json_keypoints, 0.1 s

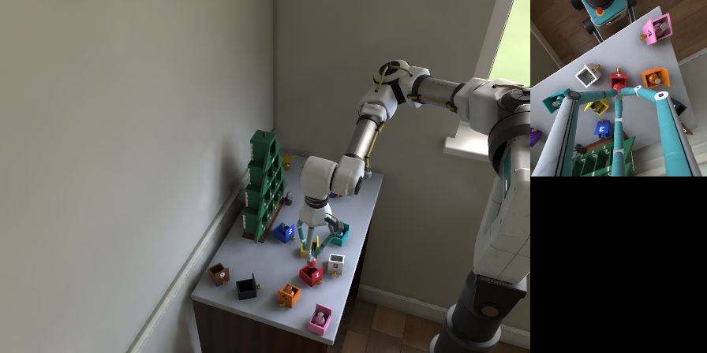R 426 -103 889, 0 0 -100, 85 53 0, 9, tips 0 -9 198, 10 6 199, -11 6 199. Base. Camera 210 759 1912, 29 -71 -64, -93 -37 -1
{"arm": {"points": [425.7, -102.9, 1008.6, 413.2, -111.1, 888.6, 437.8, -95.8, 888.5], "thumb": [0.0, -8.6, 198.3], "index": [9.7, 5.6, 198.7], "middle": [-11.1, 6.4, 198.8]}, "base": [0.0, 0.0, 0.000]}

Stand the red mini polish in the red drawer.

{"arm": {"points": [423.4, -103.1, 988.5, 414.7, -108.9, 868.5, 431.7, -98.4, 868.4], "thumb": [0.0, -1.2, 195.6], "index": [-0.5, -0.2, 194.6], "middle": [-0.6, 0.4, 194.6]}, "base": [0.1, -0.2, 0.000]}
